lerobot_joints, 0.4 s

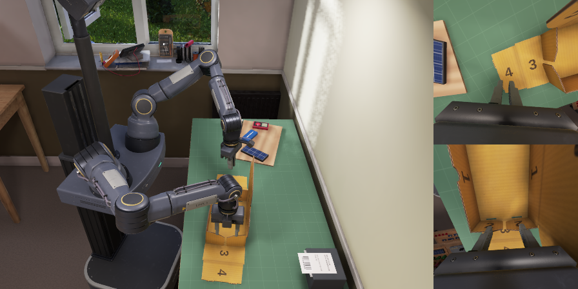R joints 35 69 64 84 -81 81 -57, 546 -201 79, 2 0 -100, 98 18 1, 59. L joints 24 53 46 101 -69 63 42, 480 144 89, 6 0 -100, -25 -97 -2, 12. Torso joints 564. Base. Camera 688 -942 1078, -19 76 -62, 96 27 2
{"right_j1.pos": 34.9, "right_j2.pos": 68.8, "right_j3.pos": 63.8, "right_j4.pos": 84.2, "right_j5.pos": -80.7, "right_j6.pos": 81.0, "right_j7.pos": -56.6, "right_grip.pos": 53, "left_j1.pos": 24.1, "left_j2.pos": 53.4, "left_j3.pos": 46.4, "left_j4.pos": 101.3, "left_j5.pos": -68.9, "left_j6.pos": 62.8, "left_j7.pos": 42.4, "left_grip.pos": 11, "t1.pos": 564.3, "forward.pos": 0.0, "left.pos": 0.0, "turn_left.pos": 0.0}

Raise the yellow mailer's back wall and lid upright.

{"right_j1.pos": 34.6, "right_j2.pos": 70.3, "right_j3.pos": 63.1, "right_j4.pos": 82.7, "right_j5.pos": -80.7, "right_j6.pos": 80.8, "right_j7.pos": -57.7, "right_grip.pos": 55, "left_j1.pos": 24.3, "left_j2.pos": 58.7, "left_j3.pos": 37.4, "left_j4.pos": 97.2, "left_j5.pos": -71.8, "left_j6.pos": 61.3, "left_j7.pos": 61.9, "left_grip.pos": 11, "t1.pos": 563.0, "forward.pos": 0.0, "left.pos": 0.0, "turn_left.pos": 0.0}
